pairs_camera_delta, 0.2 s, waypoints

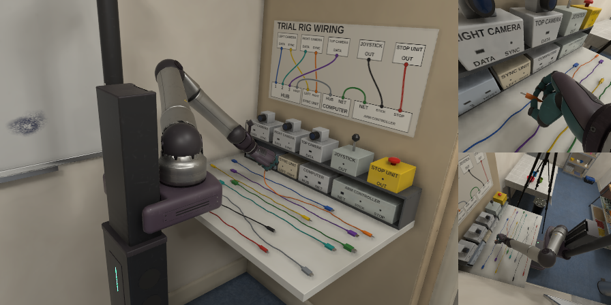R 166 61 1541, 13 62 77, 95 15 -29, 0, tips 17 36 106, 19 56 108, 6 45 62, -10 43 55, -22 42 50. Base. Camera 683, 4 -93 -36

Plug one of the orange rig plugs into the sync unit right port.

position x=+11 y=+2 z=-12 rotation rx=-0.5 ry=+11.6 rz=+4.5 thumb thumb_x=+2 thumb_y=+11 thumb_z=-6 index index_x=+2 index_y=-11 index_z=-7 middle middle_x=+0 middle_y=+0 middle_z=+0 ring ring_x=+0 ring_y=+0 ring_z=+0 little little_x=+0 little_y=+0 little_z=+0 | base forward=+0 left=+0 turn_left=+0.0
